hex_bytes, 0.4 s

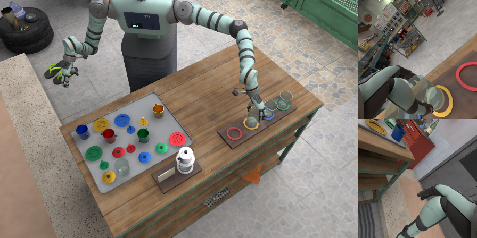R -595 1166 1070, 0 100 0, -44 0 -90, 81, tips 13 -10 103, 18 89 104, 3 90 105. L 371 1101 792, 0 100 0, -67 0 74, 57, tips 13 -5 105, 18 -76 107, 4 -74 105. Base. Camera 1961, 0 82 57, 100 0 0

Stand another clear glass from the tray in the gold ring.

80080080080080080000080080080080080080080080080080980D8C77F97D8800798800800800800800800800800800800800800
